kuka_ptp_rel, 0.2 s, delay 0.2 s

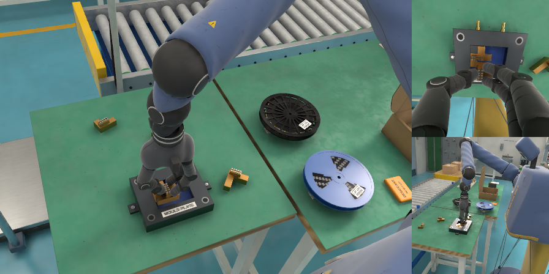R joints 116 11 -107 128 -66 13 -59, 504 84 86, 1 -1 -100, -9 -100 1, 6, tips 0 -15 175, 15 13 177, -15 14 177. Torso joints 565. Camera 84 294 805, 54 -38 -75, -48 -87 10

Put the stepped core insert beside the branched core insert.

PTP_REL {A1 -0.05, A2 -0.05, A3 -0.05, A4 -0.01, A5 0.01, A6 -0.07, A7 0.02}
GRIP(0.0)
